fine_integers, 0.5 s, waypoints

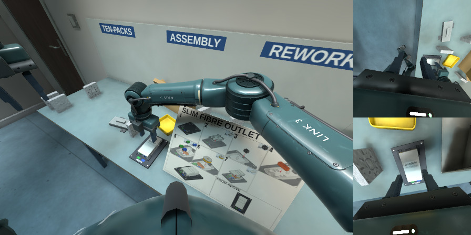R 459 120 93, 0 0 -100, -50 -87 0, 53. L 392 382 326, 1 -1 -100, 77 -64 1, 45. Base. Head 0 43. Camera 112 0 523, 73 0 -68, 0 -100 0
45864,11985,9309,30336,-8070,79,5313,39152,38190,32568,28387,13278,31,4478,0,0,0,-13,7498

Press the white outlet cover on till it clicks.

45864,11985,16809,30321,-8163,-107,7034,39147,38240,32568,28357,13268,18,4477,10,6,1,-4,7424
